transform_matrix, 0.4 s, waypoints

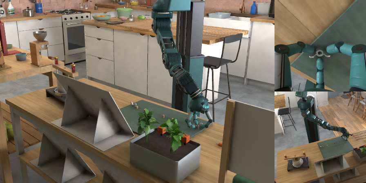R 149 623 15, 2 5 -100, 69 -73 -2, 34, tips 0 -25 137, 22 13 136, -22 12 137. Base. Camera 895 1854 713, -31 -89 -34, -94 33 0
matrix: 0.726 0.687 0.017 0.149 0.686 -0.726 0.048 0.623 0.046 -0.023 -0.999 0.015; gripper: 0.034; thumb: 0.000 -0.025 0.137; index: 0.022 0.013 0.136; middle: -0.022 0.012 0.137
base: 0.000 0.000 0.000

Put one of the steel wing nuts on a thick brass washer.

matrix: 0.726 0.687 0.017 0.149 0.686 -0.726 0.050 0.623 0.047 -0.025 -0.999 0.011; gripper: 0.031; thumb: 0.000 -0.022 0.137; index: 0.020 0.012 0.136; middle: -0.019 0.011 0.137
